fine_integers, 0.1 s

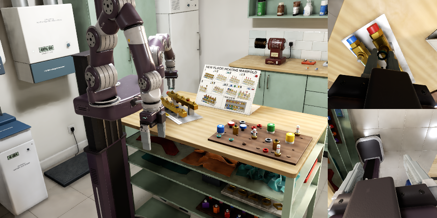R 328 -247 269, 0 0 -100, 0 -100 0, 94. L -119 710 136, 0 0 -100, 95 32 0, 24. Base. Camera 842 -1028 759, -48 80 -37, 87 49 -6
32810,-24725,26937,31415,2,-10,9400,-11891,71005,13609,18284,25475,-11,2366,0,0,0

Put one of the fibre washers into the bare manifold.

32859,-24763,26907,31420,1,-18,9400,-12227,71225,13288,18242,25619,34,0,2,1,-2
